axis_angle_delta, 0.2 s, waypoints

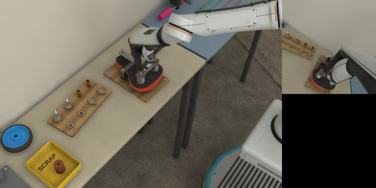R 622 215 142, 3 0 -100, 99 -11 3, 0, tips 21 55 177, 24 75 178, 9 64 92, -14 60 82, -31 59 74. Base. Camera 54 965 1146, 38 -50 -78, -79 -61 0

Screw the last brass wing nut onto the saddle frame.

position: -0.1 -0.1 -0.1; thumb: 0.1 0.5 -0.1; index: 0.1 -0.5 -0.2; middle: 0.0 0.0 0.0; ring: 0.0 0.0 0.0; little: 0.1 0.0 0.0
base: 0.0 0.0 0.0
